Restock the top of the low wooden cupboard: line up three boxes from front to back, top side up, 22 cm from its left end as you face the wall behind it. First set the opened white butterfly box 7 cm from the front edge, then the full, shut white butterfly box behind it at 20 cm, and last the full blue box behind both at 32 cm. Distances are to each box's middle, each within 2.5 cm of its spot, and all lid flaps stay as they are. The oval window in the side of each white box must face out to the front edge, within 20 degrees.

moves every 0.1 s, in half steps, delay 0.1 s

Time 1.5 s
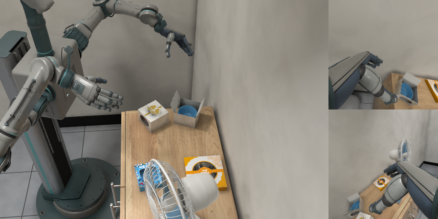C546 R450711475567558546557498418093t515490622i521603619m504605623r487605619l472601598e358735418 L512748573518562423408483464093t515510622i521397619m504395623r487394619l472398598e419740659

hold
Lt500502500i500498499m500499500
Lt500509498i500490495m500494497r500497499l500499500
Lt498518493i500480488m500485491r500491495l499494496
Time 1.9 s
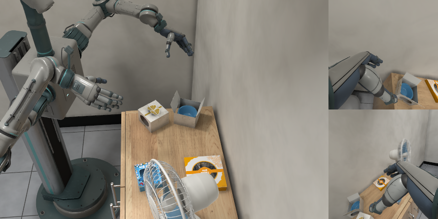C546 R450711475567558546557498418093t515490622i521603619m504605623r487605619l472601598e358735418 L512748573518562423408483464093t515511622i521395619m504395623r487394619l472398598e419740659

Lt500522487i500475482m500479485r500480487l499489492
Lt502519486i500484486m500480485r500480485l498483485
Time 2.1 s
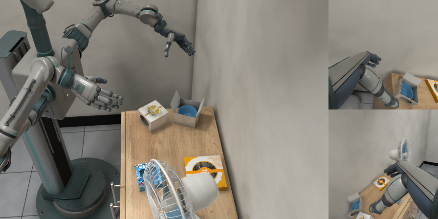C546 R450711475567558546557498418093t515490622i521603619m504605623r487605619l472601598e358735418 L512748573518562423408483464093t515518620i521387615m504389620r487391618l471397598e419740659

Lt500510489i500492491m500489490r500485487l498485484
Lt500504494i500498495m500493493r500494494
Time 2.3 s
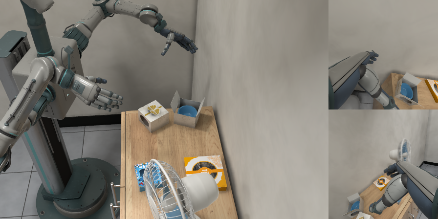C546 R450711475567558546557498418093t515490622i521603619m504605623r487605619l472601598e358735418 L512748573518562423408483464093t515535609i521371602m504372608r487374606l470385588e419740659

Lr500495495
Lt500499500i500501501m501500500r500499499
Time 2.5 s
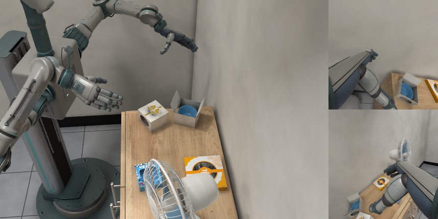C546 R450711475567558546557498418093t515490622i521603619m504605623r487605619l472601598e358735418 L512748573518562423408483464093t515537605i521370599m504369604r487371603l469378580e419740659

L505488496503500490500t500492507i500511511m500512511r500511509l502507508
L516470492507502474500t500489509m500512510l503509510
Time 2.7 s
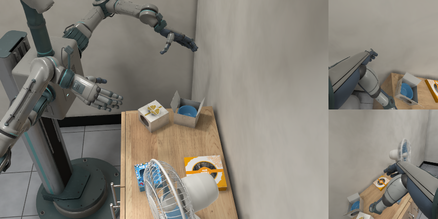C546 R450711475567558546557498418093t515490622i521603619m504605623r487605619l472601598e358735418 L512748573519562424408484464093t515536606i521371600m504369604r487369601l469378579e419740659

L521452481509504458500t500488509m500511509r500508507l501504505
L517440472512508448500t500493505i500503502m500501501r500504503l501503503
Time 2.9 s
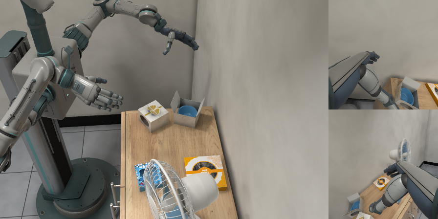C546 R450711475567558546557498418093t515490622i521603619m504605623r487605619l472601598e358735418 L514743572526561425406497465093t515529612i521379609m504379612r487379610l471385587e419739659

L510432460514514443500t500493504i500508504m500505503
L502432450516518442500t500503498i500503501m500501501
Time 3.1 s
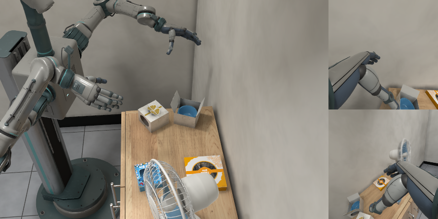C546 R450711475567558546557498418093t515490622i521603619m504605623r487605619l472601598e358735418 L516736568535559427407518469093t515524615i521381610m504380614r487381611l471385588e420738658

L494440440517522444500t500501499m500502501l500501501
L487446434518528448500t500498501i500502501m500502501
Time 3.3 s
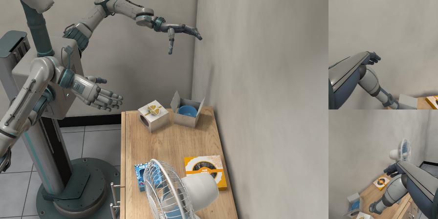C546 R450711475567558546557498418093t515490622i521603619m504605623r487605619l472601598e358735418 L517729563542555428411540478093t514524616i521385612m504382615r487382611l471386589e421737658

L480456426520532452500t502486506i500506503m500505501
L477468423523534455500t501500500i500499500m500501500
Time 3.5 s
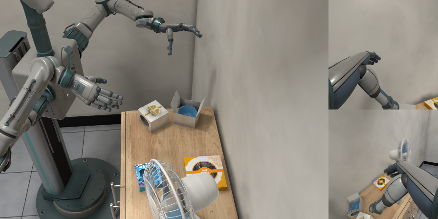C546 R450711475567558546557498418093t515490622i521603619m504605623r487605619l472601598e358735419 L515723555545552427419557491093t515522617i521386612m504383615r487382611l471386589e423735656

L473482418527536458500m500498499
L474494420528538461500t500507496
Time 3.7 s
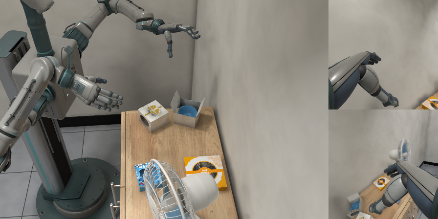C546 R450711475567558546557498418093t515490622i521603619m504605623r487605619l472601598e358735418 L512720546544552427430571508093t515518618i521387613m504385616r487382612l471386589e426732655

L474508422529542465500
L477520423533544468500
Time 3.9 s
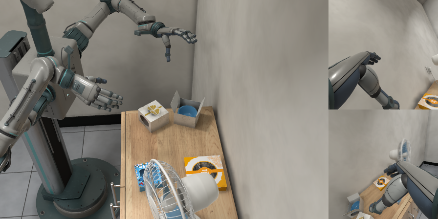C546 R450711475567558546557498418093t515490622i521603619m504605623r487605619l472601598e358735418 L509720537540554426443578526093t515523616i521384611m504382615r487382612l471386589e430729652

L480532433534542472500
L485544439537540475500
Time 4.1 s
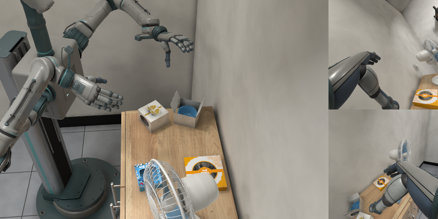C546 R450711475567558546557498418093t515490622i521603619m504605623r487605619l472601598e358735418 L506723529535559427458579544093t515523615i521384611m504382615r487382612l471386589e433723648

L491554450541540478500
L498562460542540482500
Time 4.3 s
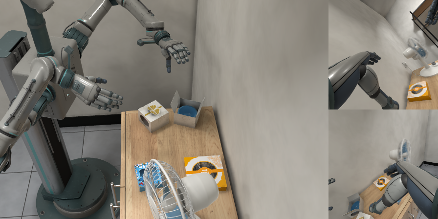C546 R450711475567558546557498418093t515490622i521603619m504605623r487605619l472601598e358735418 L504729523530567432473575561093t515523615i521384611m504382615r487382612l471386589e435713642

L506570472545538483500
L512576482547536484500
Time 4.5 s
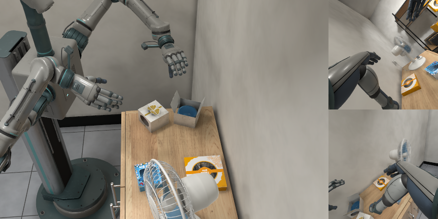C546 R450711475567558546557498418093t515490622i521603619m504605623r487605619l472601598e358735418 L504734520526573437485568572093t515523615i521384611m504382615r487382612l471386589e437704634

L519578493551534487500e524458407
L527578503551532489500e527470404
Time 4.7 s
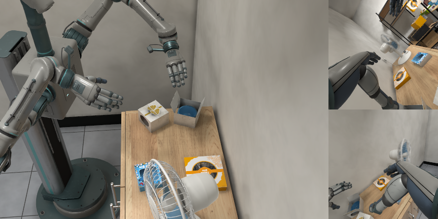C546 R450711475567558546557498418093t515490622i521603619m504605623r487605619l472601598e358735419 L506745518523584451503550587093t515523615i521384611m504382615r487382612l471386589e440699625

L535572512551530489500e529484408
L538566520548526490500e526496417
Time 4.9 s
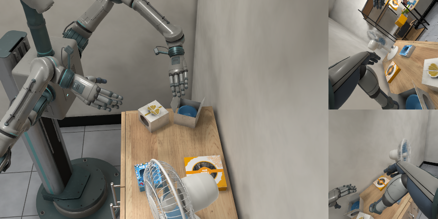C546 R450711475567558546557498418093t515490622i521603619m504605623r487605619l472601598e358735419 L508752519522590462513536592093t515523615i521384611m504382615r487382612l471386589e443695614

L535554525542522492500
L530540523536516493500
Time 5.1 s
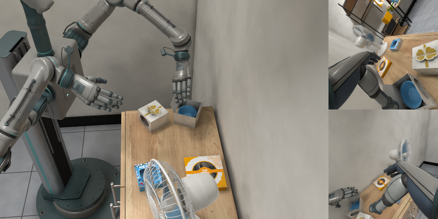C546 R450711475567558546557498418093t515490622i521603619m504605623r487605619l472601598e358735419 L514761522522595480526514596093t515523615i521384611m504382615r487382612l471386589e446695605

L521524515524508495500
hold
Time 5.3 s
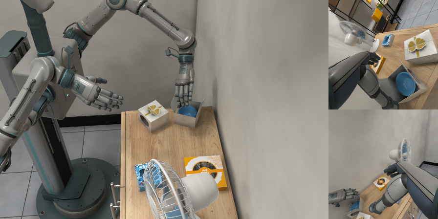C546 R450711475567558546557498418093t515490622i521603619m504605623r487605619l472601598e358735418 L517765525524597490531502595093t515523615i521384611m504382615r487382612l471386589e448696598

hold
L500500500499500498500
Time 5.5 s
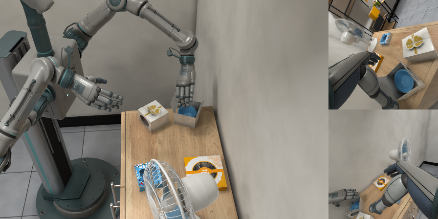C546 R450711475567558546557498418093t515490622i521603619m504605623r487605619l472601598e358735419 L517766525524597492531500595093t515523615i521384611m504382615r487382612l471386589e448696596

L500500500
hold
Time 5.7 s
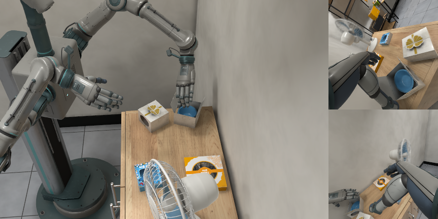C546 R450711475567558546557498418093t515490622i521603619m504605623r487605619l472601598e358735418 L517766525525597492531500595093t515523615i521384611m504382615r487382612l471386589e448696596

hold
L499502498
L499520496
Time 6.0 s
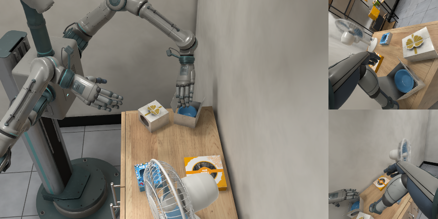C546 R450711475567558546557498418093t515490622i521603619m504605623r487605619l472601598e358735418 L517766525525597492531500595093t515523615i521384611m504382615r487382612l471386589e448696597

L497544493
L497562493499502503500
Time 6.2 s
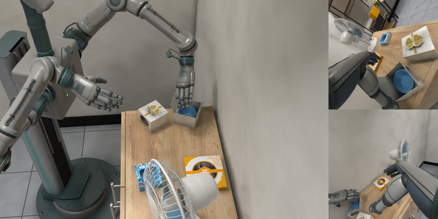C546 R450711475567558546557498418093t515490622i521603619m504605623r487605619l472601598e358735418 L517769525525596492531500595093t515523615i521384611m504382615r487382612l471386589e449697596

L499568496
L500562500
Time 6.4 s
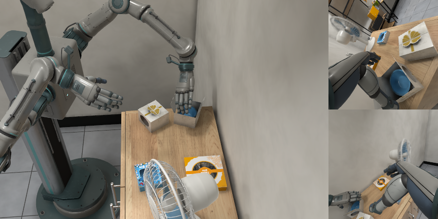C546 R450711475567558546557498418093t515490622i521603619m504605623r487605619l472601598e358735419 L517776524524597492532500595093t515523615i521384611m504382615r487382612l471386589e451699596

L500554500
L499542498
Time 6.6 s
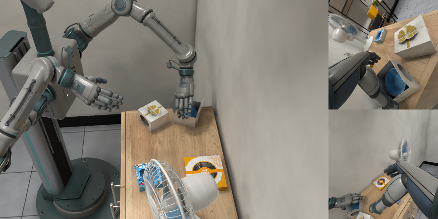C546 R450711475567558546557498418093t515490622i521603619m504605623r487605619l472601598e358735418 L517783524524597491532501595093t515523615i521384611m504382615r487382612l471386589e453702596

L500530500
L500518500
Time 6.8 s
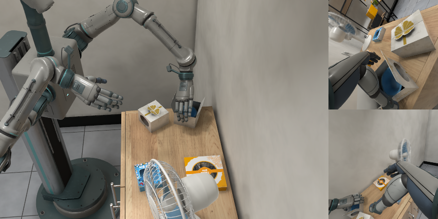C546 R450711475567558546557498418093t515490622i521603619m504605623r487605619l472601598e358735418 L517787524524597491532501595093t515523615i521384611m504382615r487382612l471386589e454704596

hold
hold
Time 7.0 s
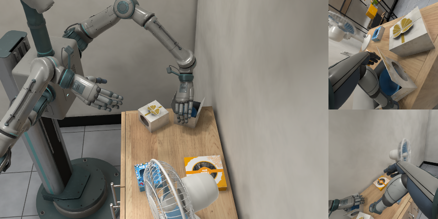C546 R450711475567558546557498418093t515490622i521603619m504605623r487605619l472601598e358735418 L517788524524597491532501595093t515523615i521384611m504382615r487382612l471386589e455705596

hold
Lt500492504i500512507m500511507r500512508l500510508
Lt500488506
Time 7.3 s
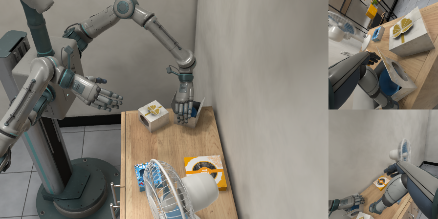C546 R450711475567558546557498418093t515490622i521603619m504605623r487605619l472601598e358735418 L517788524524597491532501595093t515523615i521384611m504382615r487382612l471386589e455705596

Li500512507m500512507r500514506l500511508
Li500511505m500512503r500517502l501509506
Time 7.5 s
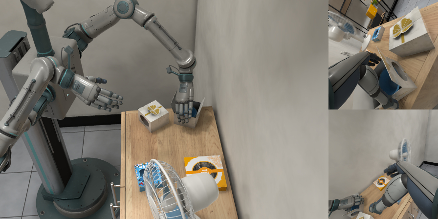C546 R450711475567558546557498418093t515490622i521603619m504605623r487605619l472601598e358735418 L517788524524597491532501595093t514518618i521392616m504390620r487390618l471393595e455705596

Lt501503499i500510503m500511501l501509505
Lt501510494i500499499m500513500r500511500
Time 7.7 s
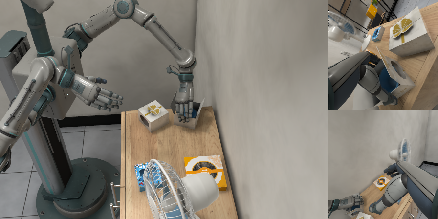C546 R450711475567558546557498418093t515490622i521603619m504605623r487605619l472601598e358735418 L517788524524597491532501595093t514513621i521396619m504396623r487398620l471399598e455705596

Lm500512500r500510500l500506503
Lt500506496m500512500r500511500l500507503
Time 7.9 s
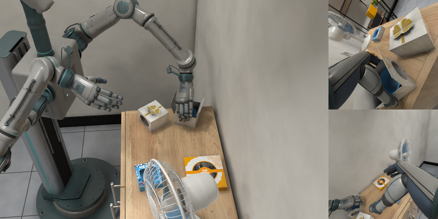C546 R450711475567558546557498418093t515490622i521603619m504605623r487605619l472601598e358735418 L517788524524597491532501595093t515515620i521400620m504402623r487406620l472403601e455705596

Li500496499m500512500r500510500l500507503
Lt500495502i499500500m500499500r500493500l500499500
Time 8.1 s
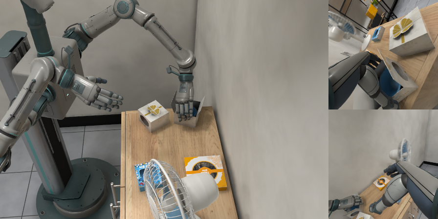C546 R450711475567558546557498418093t515490622i521603619m504605623r487605619l472601598e358735418 L517788524524597491532501595093t515522616i521396618m504411623r487412620l472407603e455705596

Lt500490504i500503501
Lt499486505i500506502m500498500
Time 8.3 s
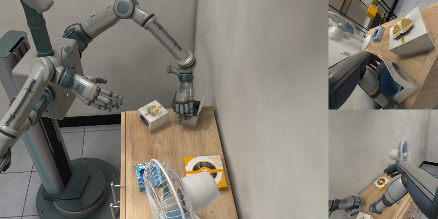C546 R450711475567558546557498418093t515490622i521603619m504605623r487605619l472601598e358735418 L517788524524597491532501595093t516523616i521394618m504413623r487414620l472410604e455705596

L500492500t500492503m500503500r500499500
L500480500t500494501i500505502m500509500r500499500l500501500
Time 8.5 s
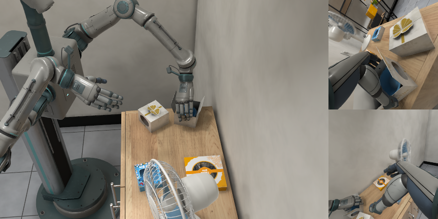C546 R450711475567558546557498418093t515490622i521603619m504605623r487605619l472601598e358735418 L517788524524597491532501595093t515515619i521398619m504408623r487406620l472407603e455705596

L500466500t499495501i500504502m500511500l500502501
L498456501t498495501m500512499
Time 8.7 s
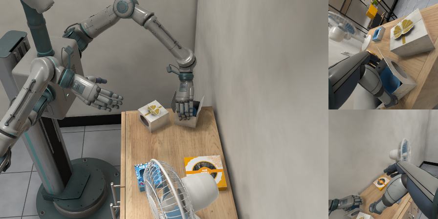C546 R450711475567558546557498418093t515490622i521603619m504605623r487605619l472601598e358735418 L517786524524597491532500595093t516513620i521400620m504407623r487406620l472407603e454704596

L498464501t497495501
L500482500
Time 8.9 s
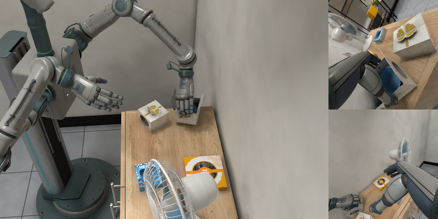C546 R450711475567558546557498418093t515490622i521603619m504605623r487605619l472601598e358735418 L517782524524597491532500595093t516513620i521400620m504409623r487406620l472408603e453702596

hold
hold
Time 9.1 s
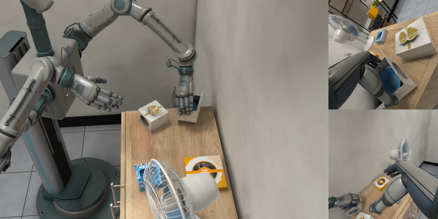C546 R450711475567558546557498418093t515490622i521603619m504605623r487605619l472601598e358735418 L517779524524597491532500595093t515514620i521401620m503409623r487405620l472409603e452701597

hold
L493488477
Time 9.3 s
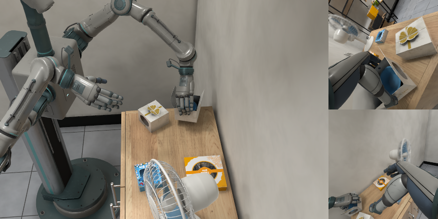C546 R450711475567558546557498418093t515490622i521603619m504605623r487605619l472601598e358735418 L517779524524597491532501595093t515514620i521401621m503409623r487405620l472409603e452701596

L488476451
L482474425500496500500e489484449
